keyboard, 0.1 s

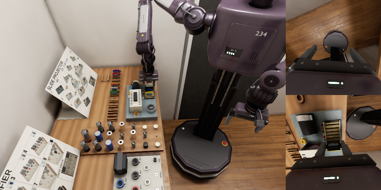R 6 760 786, 0 100 0, 100 0 5, 49. L 410 667 424, 0 100 0, -93 0 37, 110. Base. Camera 864, -3 73 69, 100 4 0

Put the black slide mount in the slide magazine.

R> d1 f2 x11
